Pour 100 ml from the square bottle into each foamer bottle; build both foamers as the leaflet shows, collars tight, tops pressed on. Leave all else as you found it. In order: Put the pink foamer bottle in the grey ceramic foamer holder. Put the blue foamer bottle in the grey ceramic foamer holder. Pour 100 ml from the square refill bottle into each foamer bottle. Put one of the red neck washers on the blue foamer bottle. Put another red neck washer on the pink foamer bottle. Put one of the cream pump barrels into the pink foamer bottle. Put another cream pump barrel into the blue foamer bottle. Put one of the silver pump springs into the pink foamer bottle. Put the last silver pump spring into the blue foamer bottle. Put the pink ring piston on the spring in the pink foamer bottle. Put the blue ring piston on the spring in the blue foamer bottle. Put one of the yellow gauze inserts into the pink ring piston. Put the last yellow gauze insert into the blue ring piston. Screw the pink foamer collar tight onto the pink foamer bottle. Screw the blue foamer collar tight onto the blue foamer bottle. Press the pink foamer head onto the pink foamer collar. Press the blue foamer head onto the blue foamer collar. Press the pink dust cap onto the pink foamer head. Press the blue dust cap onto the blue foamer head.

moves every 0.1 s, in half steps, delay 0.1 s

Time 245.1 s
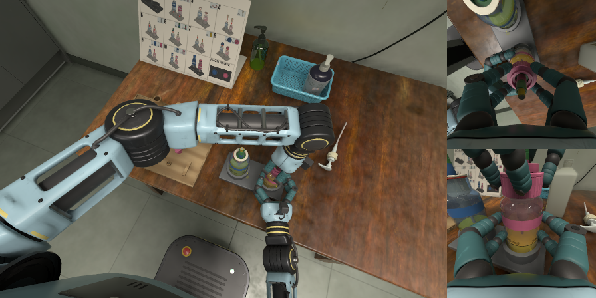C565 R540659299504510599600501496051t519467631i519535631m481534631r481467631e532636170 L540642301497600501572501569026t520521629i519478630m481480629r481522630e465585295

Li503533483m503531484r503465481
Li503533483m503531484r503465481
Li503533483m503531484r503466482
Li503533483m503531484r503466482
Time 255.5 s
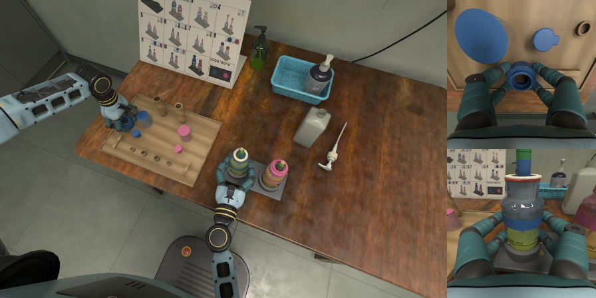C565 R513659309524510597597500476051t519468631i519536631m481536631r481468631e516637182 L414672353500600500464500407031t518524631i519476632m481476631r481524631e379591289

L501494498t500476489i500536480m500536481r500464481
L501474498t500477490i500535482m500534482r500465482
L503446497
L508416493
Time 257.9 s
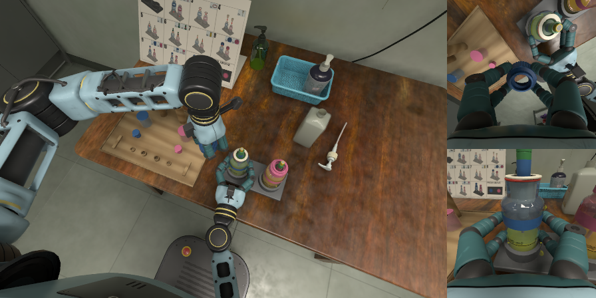C565 R513659309524510597597500476051t519468631i519536631m481536631r481468631e515637182 L497625308499600500560500420027t519521630i519478631m481478630r481522630e425584309

L557500466502478499500e554474500
L530508481
hold
L501500498499500498500
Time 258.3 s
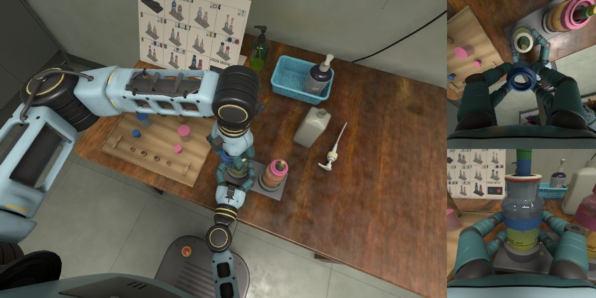C565 R513659308524510597597500476051t519468631i519536631m481536631r481468631e515638182 L507624303499600500569501428027t519521630i519478631m481478630r481522630e432581309

L499500498
hold
hold
hold
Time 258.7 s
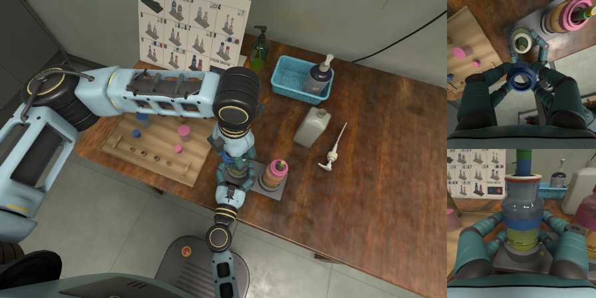C565 R513659309524510597597500476051t519468631i519536631m481536631r481468631e515638182 L507624303500600500569500428027t519521630i519478631m481478630r481522630e432581309

hold
hold
L499500498
hold
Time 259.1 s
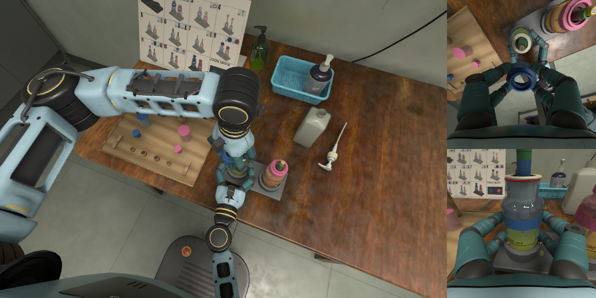C565 R513659309524510597597500476051t519468631i519536631m481536631r481468631e515638182 L507624303500600500569500428027t519521630i519478631m481478630r481522630e432581309

Lt499479492i501535482m501534482r501466482
L499500498i501535481m501534482r501466482
Li501535481m501534482r501466482
Li501535481m501534482r501466482
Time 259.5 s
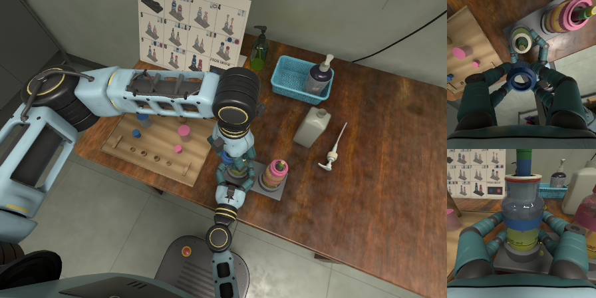C565 R513659308524510597597500476051t519468631i519536631m481536631r481468631e515638182 L507624303500600500569500428027t519522630i519478631m481478630r481522630e432581309

L502500501i501535482m501534482r501466482
L514500512i501535482m501534482r501466482
L528500525i501535481m501534482r501466482
L540502534i501535481m501534482r501466482
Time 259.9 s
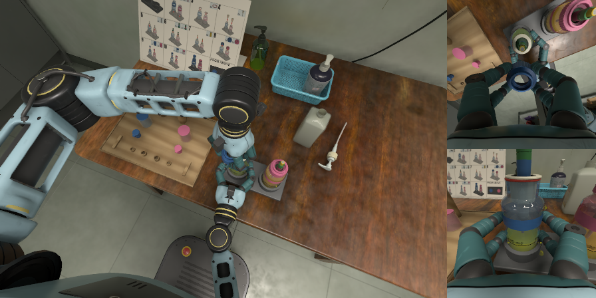C565 R513659308524510597597500476051t519468631i519536631m481536631r481468631e515638182 L508625304500600500569500428027t519522630i519478631m481478630r481522630e434581309

L540508534502500501500i501535481m501534482r501466482
L530520524i501535481m501534482r501466482
L516532512i501535481m501534482r501466482
L506540505i501535481m501534482r501466482
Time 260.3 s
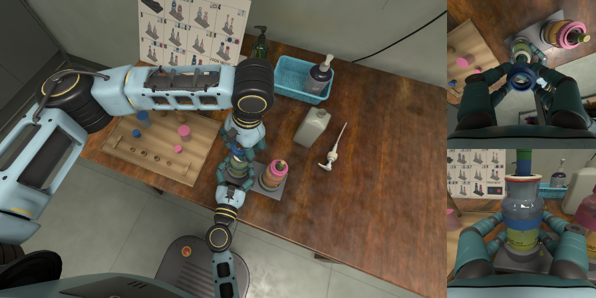C565 R513659309524510597597500476051t519468631i519536631m481536631r481468631e515638182 L514627309498600500569501428027t519522630i519478631m481478630r481522630e439581308

L500544500i501535481m501534482r502466482
L499542498i502535481m502534482r502466482
L501536498502500499500i502535481m502534482r502466482
L503524495510500505500i502535481m502534482r502465482
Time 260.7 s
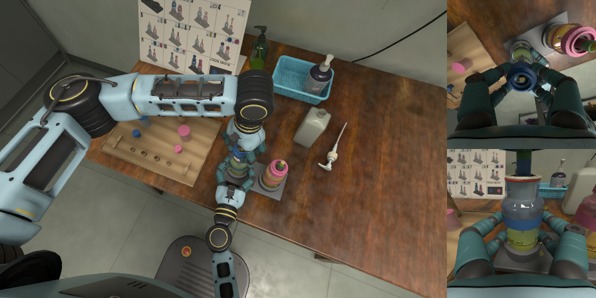C565 R513659309524510597597500476051t519468631i519536631m481536631r481468631e515638182 L514634310499600501569501428027t519522630i519478631m481478630r481522630e439585307

L504512493520500511500i502535481m502534482r502465482
L505502490526500515500i502535481m502534482r502466482
L505498490528500517500i502535481m502534482r502466482
Li502535481m502534482r502466482
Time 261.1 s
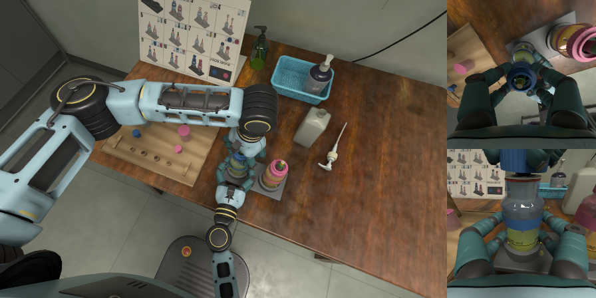C565 R513659308524510597597500476051t519468631i519536631m481536631r481468631e515638182 L515636309492599511569513429027t519522630i519478631m481478630r481522630e443584306

L500498494i502535481m502534482r502465482
L499498496502500501500i502535481m502534482r502465482
Li502535481m502534482r502465482
Li502535481m502534482r502466482
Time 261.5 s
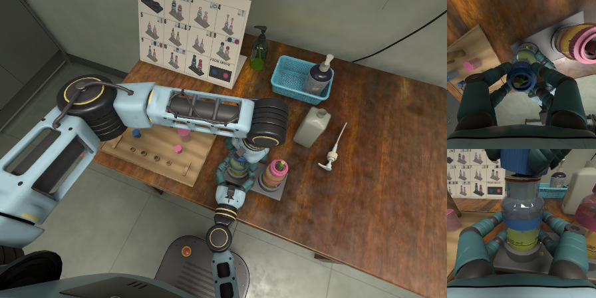C565 R513659309524510597597500476051t519468631i519536631m481536631r481468631e515638182 L515636309489598517568520430027t519522630i519478631m481478630r481522630e445583306

Li502535481m502534482r502466482
Li502535481m502534482r502465482
L500502500i502535481m502534482r502465482
L500508500i502535481m502534482r502465482
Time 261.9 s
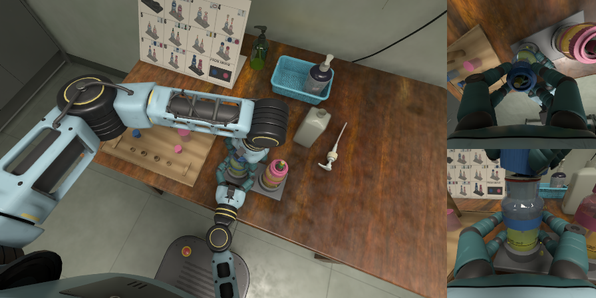C565 R513659308524510597597500476051t519468631i519536631m481536631r481468631e515638182 L515636309489598517568520430027t519522630i519478631m481478630r481522630e445583306

L500510500i502535481m502534482r502465482
L499508498i502535481m502535482r502465482
Li502535481m502535482r502465482
L498502501i502535481m502535482r502465482
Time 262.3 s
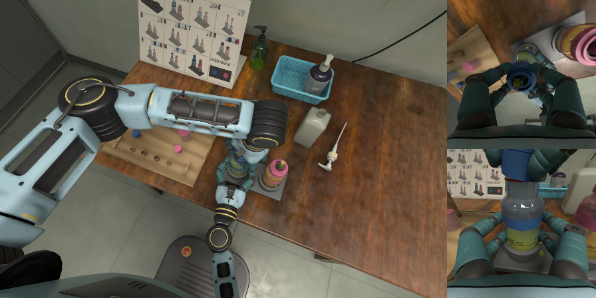C565 R513659308524510597597500476051t519468631i519536631m481536631r481468631e515638182 L515638309489598517568520430027t519522630i519478631m481478630r481522630e445584306

Li502535481m502534482r502465482
L497500503i502535481m502535481r502465482
L498500501498500499500i502535481m502535481r502465482
L498502501495500497500i502535481m502535481r502465481
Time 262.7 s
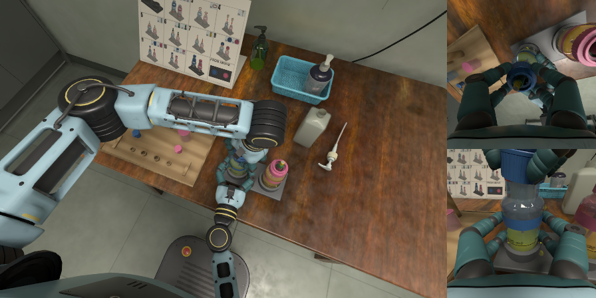C565 R513659308524510597597500476051t519468631i519536631m481536631r481468631e515638182 L514638309489598517568520430027t519522630i519478631m481478630r481522630e445584306

L498502501489500493500i502535481m502534481r502465481
L496502501484500490500i502535481m502534481r502465482e476504505
L495502504482500489500i502535481m502534482r502465482
L497502503482500489500i502535481m502534482r502465482
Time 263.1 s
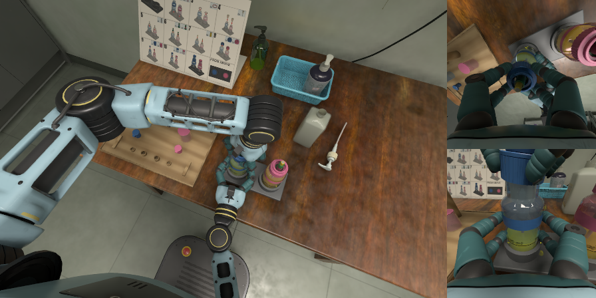C565 R513659308524510597597500476051t519468631i519536631m481536631r481468631e516637182 L514639310493599510569513429027t519522630i519478631m481478630r481522630e442585307

L497504503484500490500i502535481m502534482r502465482
L500506500489500491500i502535481m502534482r502465482
L499508498492500494500i502535481m502534481r502465481
L499510498i502535481m502534481r502465481
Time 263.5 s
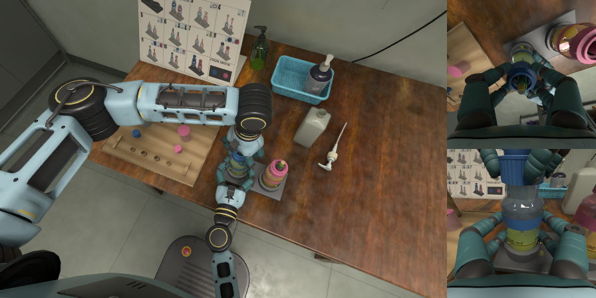C565 R513659309524510597597500476051t519468631i519536631m481536631r481468631e516637182 L514640310498600502569502428027t519522630i519478631m481478630r481522630e438586307

L499508498i502535481m502534482r502465482
Lt499480492i502535481m502534482r502465482
Li502535481m502534481r502465481
Li502535481m502534481r502465481
